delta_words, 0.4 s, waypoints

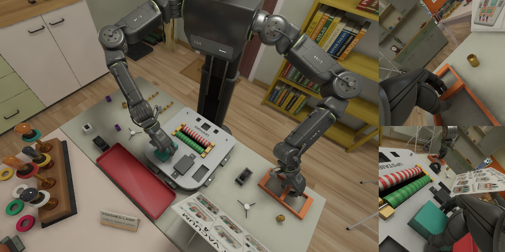R -69 726 392, -1 100 -1, 77 0 -63, 54, tips 13 5 104, 20 72 106, 5 72 105, -9 36 47, -18 35 43. L 433 774 235, 0 100 0, -72 0 69, 19, tips 13 -23 104, 20 -55 105, 5 -55 105, -8 -34 56, -18 -33 50. Base. Camera 813, 3 82 57, 100 -4 0

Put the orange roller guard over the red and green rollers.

R left 14 up 28 away 14 open 14t500494500i500506500m500508500r500498506l500498505 L right 1 away 1 close 11t500495500i500507500m500506500r500500501l500500500 B500500500
